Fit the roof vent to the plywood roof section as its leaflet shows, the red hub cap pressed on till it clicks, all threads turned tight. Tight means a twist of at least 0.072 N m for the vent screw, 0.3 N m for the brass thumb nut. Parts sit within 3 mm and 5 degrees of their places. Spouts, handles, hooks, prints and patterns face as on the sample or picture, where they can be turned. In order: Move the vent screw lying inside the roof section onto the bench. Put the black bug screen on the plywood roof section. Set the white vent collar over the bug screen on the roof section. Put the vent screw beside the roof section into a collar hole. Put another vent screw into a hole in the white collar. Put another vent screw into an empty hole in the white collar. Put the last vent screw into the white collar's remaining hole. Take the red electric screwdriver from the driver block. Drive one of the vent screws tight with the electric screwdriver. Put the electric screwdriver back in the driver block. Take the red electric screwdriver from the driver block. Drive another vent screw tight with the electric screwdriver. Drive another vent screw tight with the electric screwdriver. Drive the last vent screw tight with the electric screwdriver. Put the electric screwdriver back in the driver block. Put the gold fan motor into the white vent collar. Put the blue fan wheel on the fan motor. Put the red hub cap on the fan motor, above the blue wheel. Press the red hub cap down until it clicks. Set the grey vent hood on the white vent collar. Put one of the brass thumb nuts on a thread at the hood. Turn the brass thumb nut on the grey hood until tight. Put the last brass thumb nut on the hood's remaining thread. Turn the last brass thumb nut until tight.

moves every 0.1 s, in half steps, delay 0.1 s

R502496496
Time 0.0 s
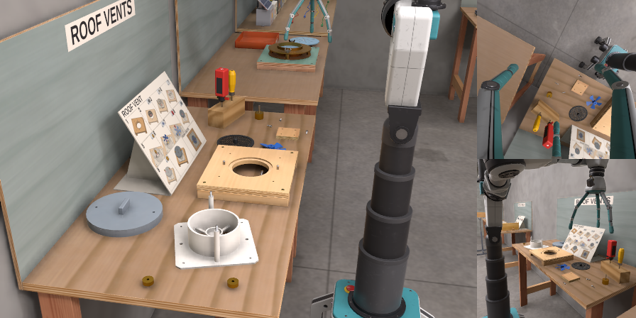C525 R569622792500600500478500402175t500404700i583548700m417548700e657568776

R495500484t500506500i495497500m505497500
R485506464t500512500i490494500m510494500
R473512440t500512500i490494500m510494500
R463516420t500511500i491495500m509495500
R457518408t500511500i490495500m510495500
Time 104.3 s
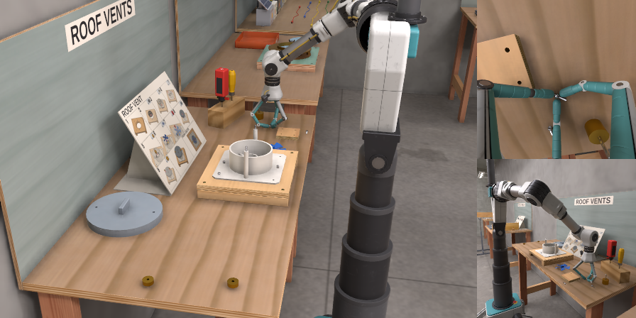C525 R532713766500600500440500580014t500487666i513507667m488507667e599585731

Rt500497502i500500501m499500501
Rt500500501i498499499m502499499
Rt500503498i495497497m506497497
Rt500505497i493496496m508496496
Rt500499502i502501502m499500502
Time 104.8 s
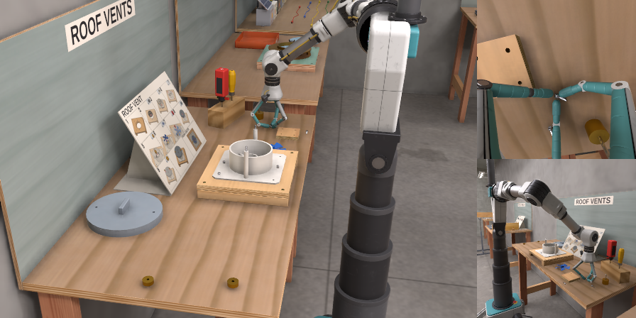C525 R533713766500600500440500580008t500489664i508505664m491505664e599585731

hold
hold
R502482496t500495503i504503501m496503501
R502464496t500494503
R502440496t500495501
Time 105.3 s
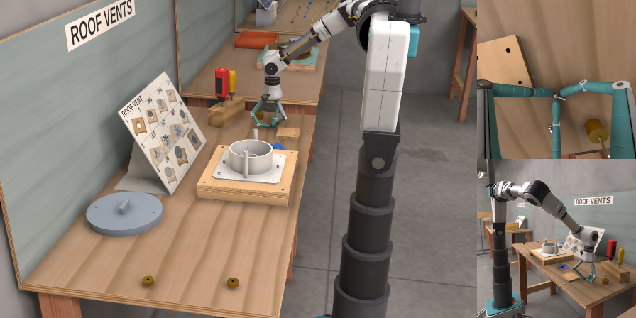C525 R533711766500600500440500580020t500483669i514508668m486508668e600584731

R503422498t500500499
R503426498
R503440498i499499500m501499500
R500462497
hold
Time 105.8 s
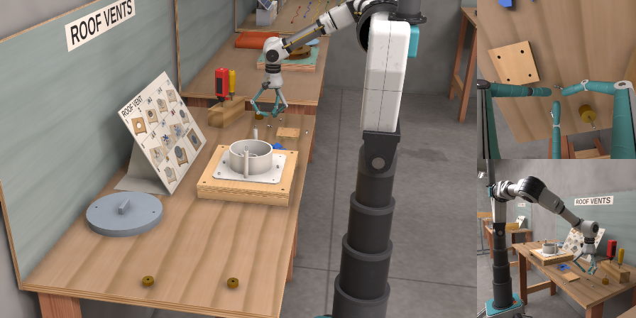C525 R533699766500600500440500580020t500483668i514508668m486508668e607581731

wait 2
R502496496
hold
R502508496
R504528495500496500500
R505550494500494500500
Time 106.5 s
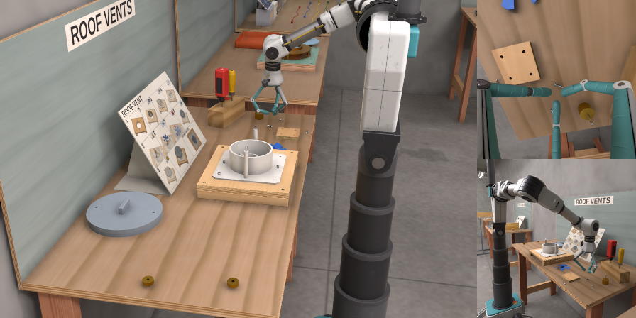C525 R533698766500600500440500580019t500483668i514508668m486508668e607581731

R504564495
R502562496
R502550496500498500500
R502532496
R502516496
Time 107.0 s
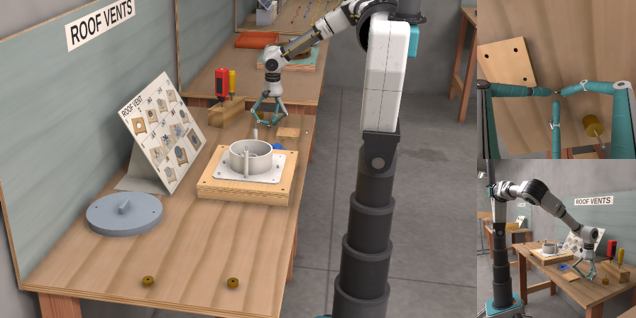C525 R533711766500600500438500578019t500483668i514508668m486508668e601584731

hold
hold
hold
hold
Rt500505500i496497500m505498500
hold
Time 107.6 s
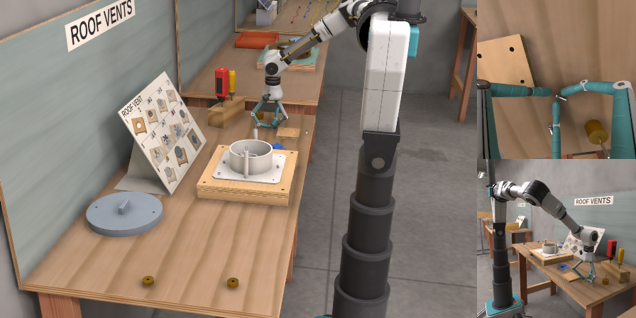C525 R533712766500600500438500578017t500485668i513507668m487507668e600585731

Rt500505500i495498500m505497500
Rt500505500i495498500m504497500
Rt500505500i495498500m504497500
Rt500505500i496497500m504497500
Rt500501499i498499499m502499499
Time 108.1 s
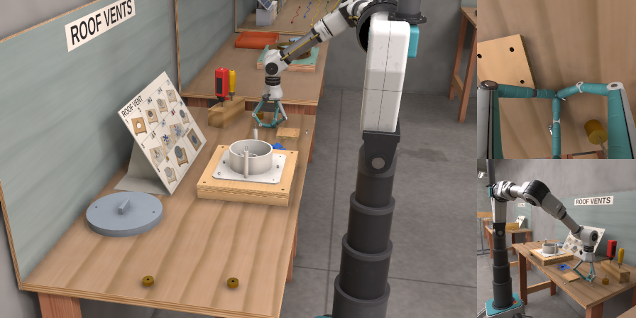C525 R533712766500600500438500578003t500492668i507504668m493504668e600585731

R502500496t500503497i496497496m504497496
Rt500506495i493495494m507496494
R502500496
R500500497
R500502497i494496497m506496497
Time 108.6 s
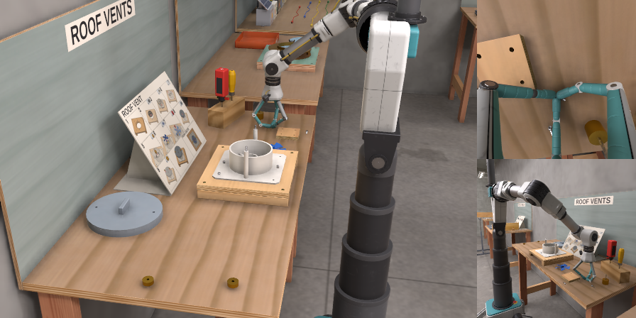C525 R533713766500600500438500578001t500492667i506504666m494503666e600585731

hold
hold
hold
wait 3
R500492497
R502484496
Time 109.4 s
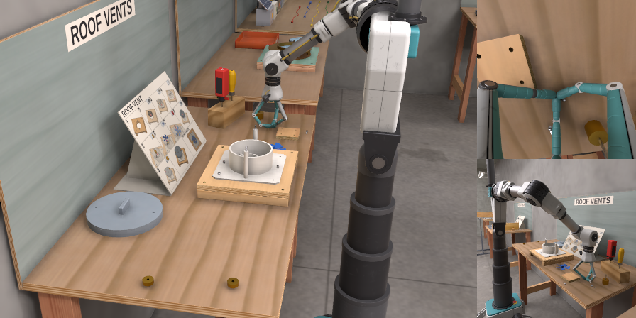C525 R533713766500600500438500578001t500492666i506504666m494503666e600585731

R501466494
R502452486500504500500
R504448452496516501500
R503456413491528502500
R503462376487540502500
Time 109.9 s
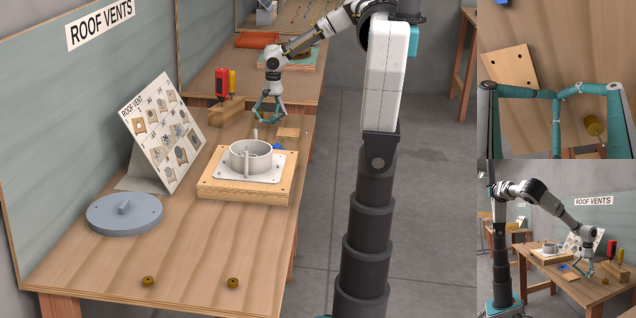C525 R533706762500600499441501581001t500492667i506504667m494503667e604583731

R502466354484548502500
R505468345481552501500
R505470342478552501500
R504470340474552502500
R504472340471552501500
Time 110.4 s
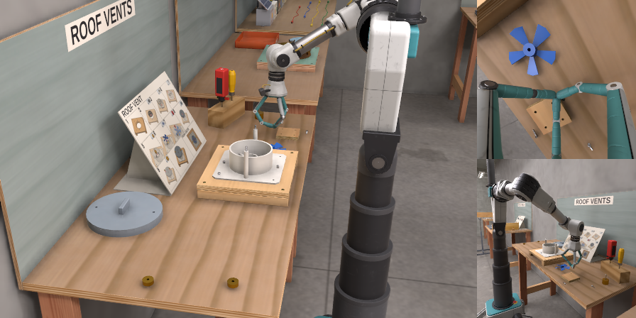C525 R533700729495599487474512596001t500492667i506504667m494503667e615579730

R505470342466552501500
R505472342460552500500
R506472344454550499500
R507474345450548500500
R506474346448548501500
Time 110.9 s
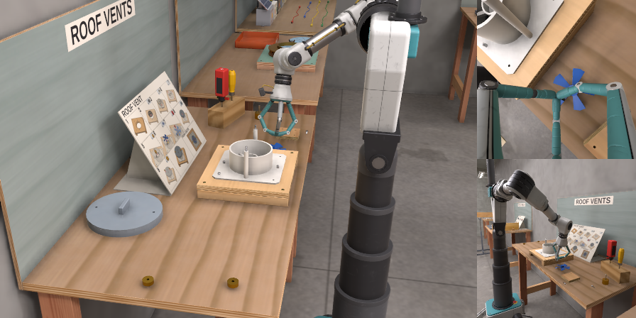C525 R533694696486592464508538592001t500492667i506504667m494503667e621578729

R507476351448546501500
R506480366451542501500
R504486388456534501500
R503498416461524504500
R498508440464514509500
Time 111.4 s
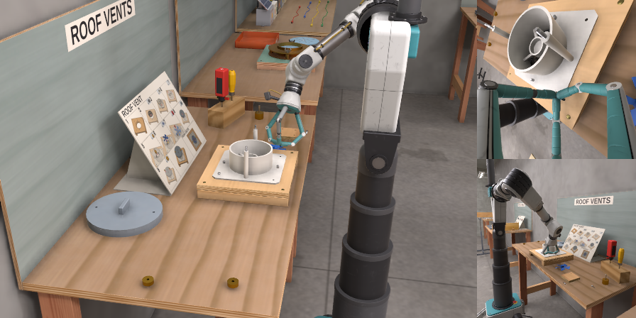C525 R533690671474578443530563572001t500492667i506504667m494503667e623577729

R496516461468506511500
R494516475474502512500
R494510485482502509500
hold
hold
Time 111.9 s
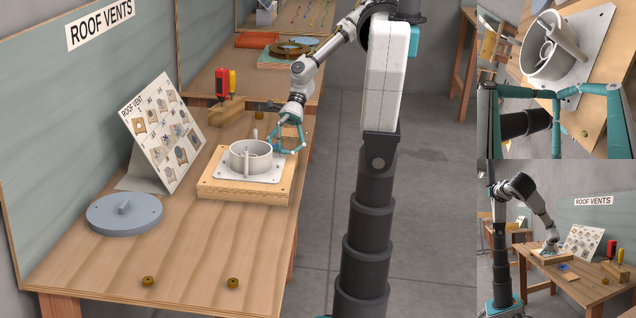C525 R531692664466564431528577557001t500492666i506504667m494503667e618579730

hold
hold
hold
R502502503500496503500i495497497m505496497
R506504508502494506500t500504498m505497498
R506504508502494506500i496497498m504497498
